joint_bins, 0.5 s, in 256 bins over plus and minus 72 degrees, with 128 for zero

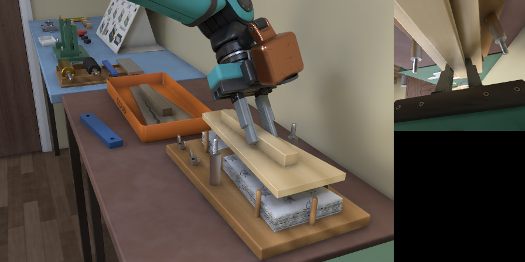R joints -28 10 102 -36 85 119, 676 176 102, 8 -62 -78, 99 13 0, 25. Camera 389 -408 389, 27 88 -40, 96 -29 0

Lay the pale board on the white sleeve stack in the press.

128 129 130 128 126 130 0
